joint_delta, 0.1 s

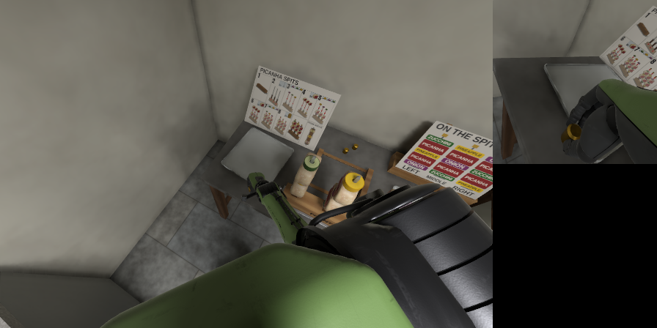R joints 1 4 59 -23 21, 452 -199 65, 4 14 -99, 96 -29 0, 17, tips 15 32 124, 24 64 125, 6 64 125, -10 41 58. Torso joints 935. Base. Camera 110 -26 953, 46 -20 -87, -40 -92 0

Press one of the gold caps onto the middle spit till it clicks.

R505520599389540485t501509498i499495498m501496498r500501498 B500500500
